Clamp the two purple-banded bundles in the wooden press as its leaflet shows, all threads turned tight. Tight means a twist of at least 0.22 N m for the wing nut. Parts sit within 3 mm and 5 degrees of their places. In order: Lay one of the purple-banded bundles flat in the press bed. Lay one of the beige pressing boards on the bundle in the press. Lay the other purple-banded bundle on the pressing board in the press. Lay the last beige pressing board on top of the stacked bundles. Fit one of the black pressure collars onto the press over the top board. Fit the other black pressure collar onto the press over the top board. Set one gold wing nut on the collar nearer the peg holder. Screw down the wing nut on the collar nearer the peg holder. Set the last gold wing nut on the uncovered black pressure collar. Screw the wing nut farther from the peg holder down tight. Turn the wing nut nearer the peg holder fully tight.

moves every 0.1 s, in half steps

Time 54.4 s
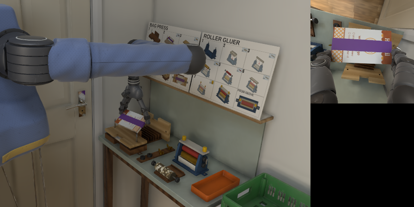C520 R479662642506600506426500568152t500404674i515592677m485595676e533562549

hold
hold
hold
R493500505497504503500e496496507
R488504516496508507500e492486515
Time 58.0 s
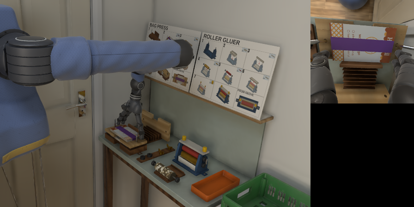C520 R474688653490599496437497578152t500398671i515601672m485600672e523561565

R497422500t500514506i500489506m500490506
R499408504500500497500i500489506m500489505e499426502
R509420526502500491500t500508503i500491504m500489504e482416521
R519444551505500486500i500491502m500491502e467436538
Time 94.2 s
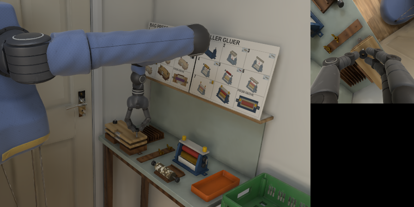C520 R484673628502600498400502502015t500480676i515519678m485517677e535544546

R497522497
R496526499
R497526500
R497522500
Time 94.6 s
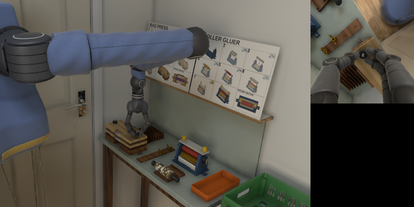C520 R484679628502600498400502502015t500480676i515519678m485517677e534547547

R497512500
R497504500
hold
hold
Rt500504499i500496499m500498500
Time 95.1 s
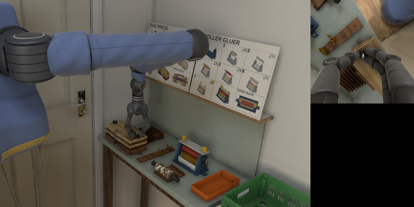C520 R484681628502600498400503502015t500480676i515519678m485517677e534549547

Rt500501500i500499500m500499500
Rt500499500i500501500m500501500
Rt500498500i500502500m500502500
Rt500497500i500503500m500504500
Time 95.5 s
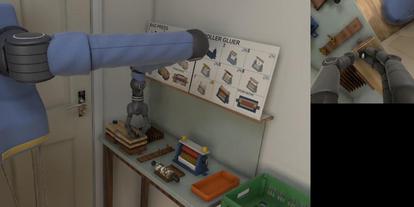C520 R484681628502600498400503502018t500479677i515520678m485518678e534549547

Rt500497500i500503500
hold
hold
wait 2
R496484499
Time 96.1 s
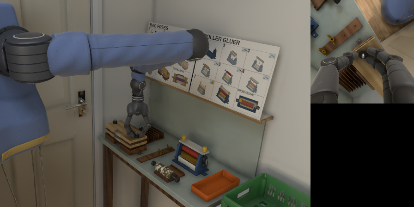C520 R484681628502600498400503502024t500476677i515523678m485522678e534549547

R498468499
R503446500500498500500m500501500
R511436496500494500500t500505500i500495500m500497501e506458481
R538448490500482500500t500503499i500497499m500499500e513458467
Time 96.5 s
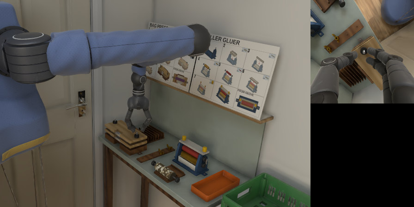C520 R486671627503600498400503500023t500477677i515522678m485522678e535542545

R566472486500470500500t500504500i500496500m500497500
R588494481502460501500t500502499i500498499
R599508478502456501500t500505499i500496499m500496499
R598516479502456501500t500501500i500499500m500499500e521502449
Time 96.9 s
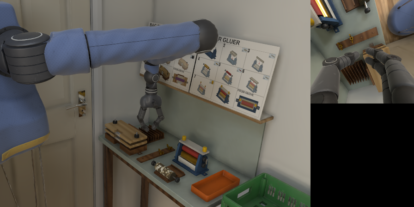C520 R503669624502600499404502473015t500481676i515518678m485519678e540539533

R585526484502456501500t500503499i500497499m500498499e516504461
R556552488503462500500t500498501i500501501m500500501e510522479
R527570494501470498500
R508566497501478498500
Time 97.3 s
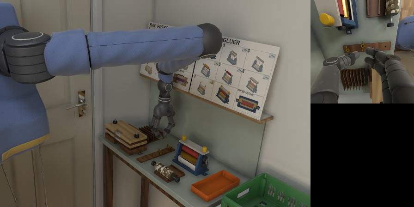C520 R517680621501600500415501447014t500481676i515518678m485518678e542542529

R501546498501486498500
R497524497
hold
hold
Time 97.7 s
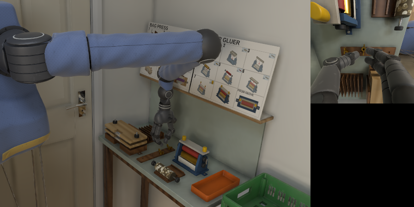C520 R517687621501600501418501442015t500481677i515518678m485518679e542546530

hold
hold
hold
hold
R496512499
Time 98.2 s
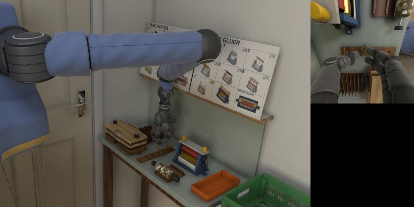C520 R517687621501600501418501442015t500481677i515518678m485518679e542546530

R496528499501502498500
R497540497
R497542497500502497500e497526513
R498540499
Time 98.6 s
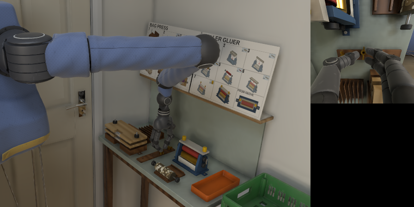C520 R517696621502600501418502443015t500481677i515518678m485518679e541551531

R497532500501500498500
R497522497
R498510499
hold
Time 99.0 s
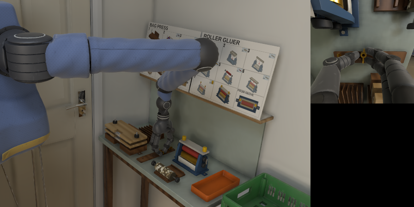C520 R517700621502600502418503443015t500481677i515518678m485518678e541554532

hold
Rt500505500i500495500m500495500
Ri500494500m500494500
Rt500505500
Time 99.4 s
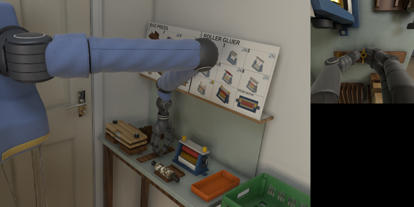C520 R517700621502600502418503443009t500484677i515515679m485515678e541554532

Rt500501500i500499500m500499500
Rt500504498i500497498m500497498
Rt500506497i500496498m500496498
hold
Ri500495499m500496499
hold
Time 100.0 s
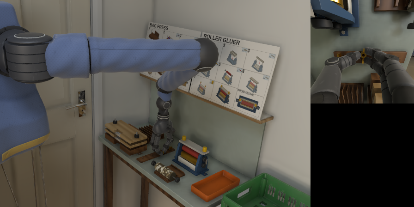C520 R517700621502600502418503443007t500485676i515514678m485514678e541554532

hold
R497492500
R497482500
R496466499
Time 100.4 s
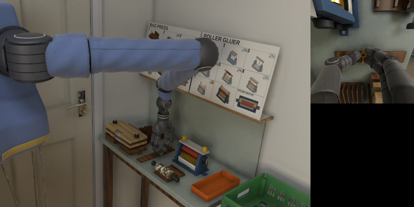C520 R517699621502600502418503443007t500485676i515514679m485514678e541553532

R496450499
R492428501e502458491
R488414505
R481410507
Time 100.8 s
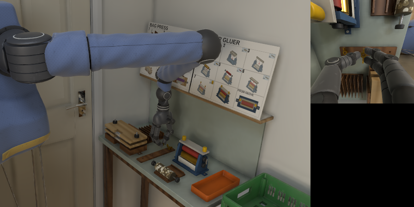C520 R516686621503600502418503443007t500485676i515514679m485514678e542545530

R472414508
R455428511
R436446518e486472528
R415466524e478482550
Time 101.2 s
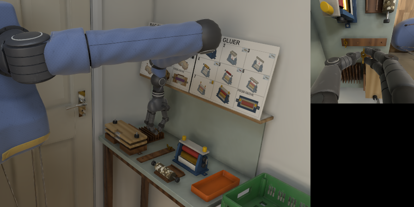C520 R507671624503600502418503443007t500485676i515514679m485514678e540537531

R403478529e474496560
R399486531e473502561
R408490526e474500554
R432490517e480506541
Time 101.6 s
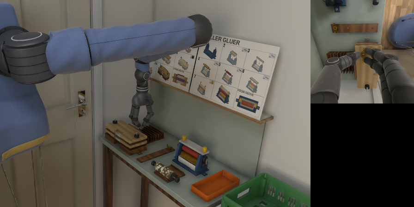C520 R490668629503600502418503443007t500485676i515514679m485514678e535535544

R457492510e488508526
R478496504e494506513
hold
hold
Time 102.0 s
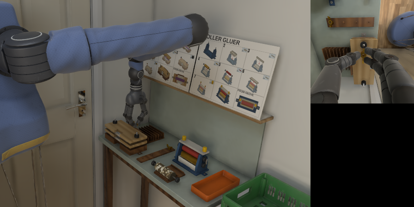C520 R482667631503600502418503443007t500485676i515514679m485514678e533535548

hold
hold
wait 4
R500500497
R502506494
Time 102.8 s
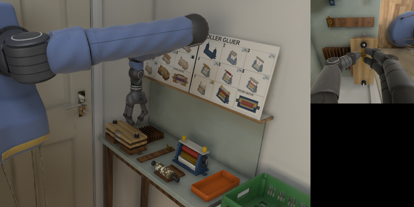C520 R482667631502600502418503443007t500485676i515514679m485514678e533535547

R505514488497500500500
R506520487
R506522487
R505522488498500499500
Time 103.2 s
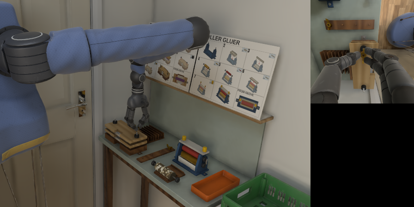C520 R484672629502600500418502443007t500485676i515514679m485514678e534538546

R501518493
R498516499
R497514500
R497514500500504500500
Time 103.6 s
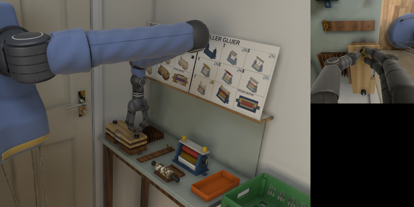C520 R485675628503600500418502443007t500485676i515514679m485514678e534541547

R497508500500522500500
R498502499500538500500e503514497
R498500499500538500500
R498500499500528500500
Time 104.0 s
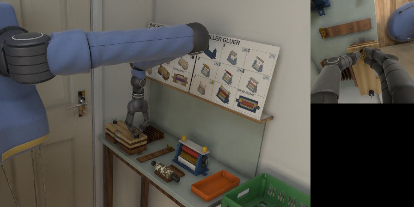C520 R484677628502600499409502459007t500485676i515514679m485515678e534543546

R498500499500516500500
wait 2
Rt500504499i500497498m500496499
Rt500501500i500499500m500499500
Rt500499500i500501500m500501500
Rt500498500i500502500m500502500
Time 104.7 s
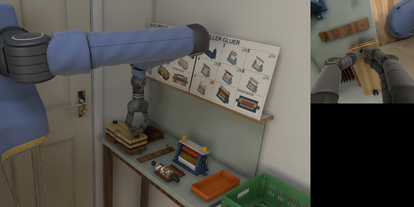C520 R485677628502600499405501468008t500484677i515514678m485515678e535544546

Rt500497500i500504500m500503500
Rt500496500i500505500m500504500
Rt500488500i500513500m500511500
Rt500485500i500516500m500515500
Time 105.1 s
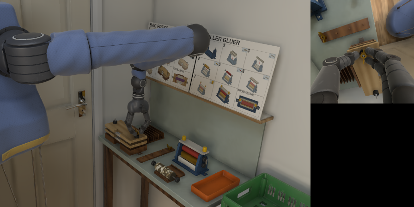C520 R485677628502600499405501468020t500478677i515520678m485520678e535544546

Rt500487500
hold
hold
hold
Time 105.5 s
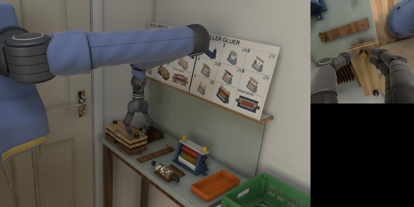C520 R485677628502600499405501468045t500466677i515533678m485533678e535544546

R495496496
R493492478502500501500
R487490457502500504500
R468492451
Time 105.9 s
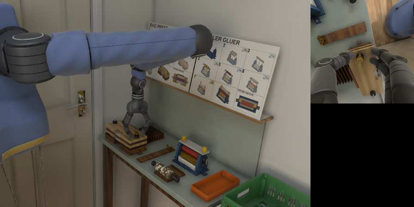C520 R483676622500600500405500468045t500465677i515533678m485533678e537544542

R447496464e501502498
R438498489e488500526
R438498513
R453498536t500503499
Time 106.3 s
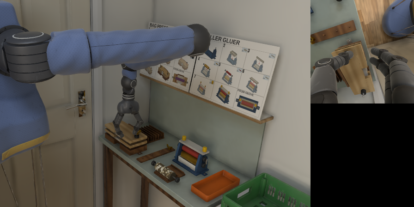C520 R471676621500600500405500468047t500463677i515533678m485533678e535544546

R476500551
R506498553t500503500
R531498543
R548498521
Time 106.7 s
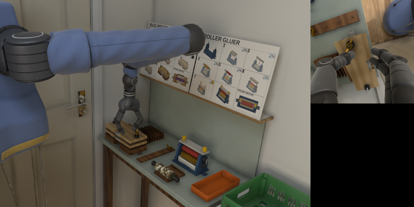C520 R474676631500600499405500468041t500469676i515533678m485533678e532545552

R553498494t500497501e518496468
R545498467t500496501e524494454
R523498449t500495500
R492498445
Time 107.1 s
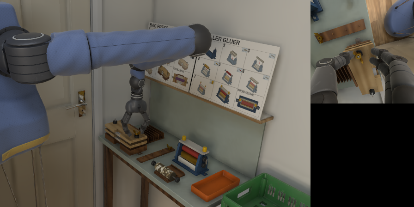C520 R482677623500600500405500468046t500465677i515533678m485533678e536544544

R469498454
R447498475
R442498500
R449498527t500503500e479506543
